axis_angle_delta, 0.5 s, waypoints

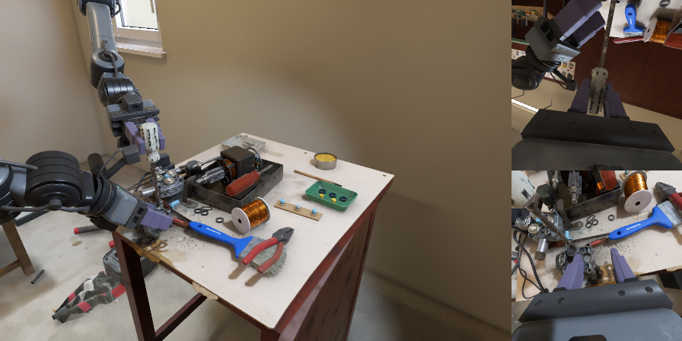R 304 56 57, 5 72 -70, 100 -8 -2, 50. L 265 98 189, 92 -31 -25, 32 95 -2, 28. Base. Camera 768 -255 440, -51 72 -47, 81 59 1

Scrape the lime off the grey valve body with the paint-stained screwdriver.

right position: -0.1 -0.1 -0.6; rotation: -0.86 -0.47 -0.22 1.5; gripper: 5.0
left position: -0.3 -0.8 0.3; rotation: 0.96 0.22 0.19 1.1; gripper: 0.0
base: 0.0 0.0 0.0
